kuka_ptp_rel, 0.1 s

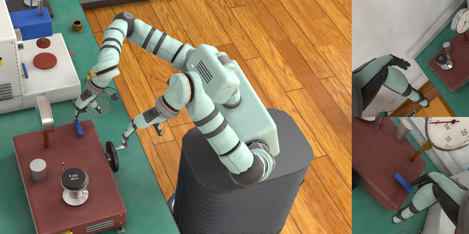R joints 109 74 -67 112 -130 100 -148, 565 -176 135, -14 0 -99, 99 3 -14, 57, tips 13 -9 104, 13 84 105, 6 37 62. L joints 160 68 -83 71 150 -132 87, 519 211 467, 0 0 -100, -100 0 0, 81, tips 13 10 103, 18 -89 104, 3 -89 105. Torso joints 101. Camera 910 1104 1685, -31 -58 -75, -93 36 10

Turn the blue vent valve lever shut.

R: PTP_REL {A1 2.26, A2 0.68, A3 0.37, A4 0.15, A5 1.16, A6 2.16, A7 -1.16}
R: GRIP(57.9)
R: SET_index({index_x -0.1, index_y 3.5, index_z -1.1})
L: PTP_REL {A1 -0.05, A2 -0.04, A3 0.02, A4 -0.06, A5 -0.04, A6 0.02, A7 -0.04}
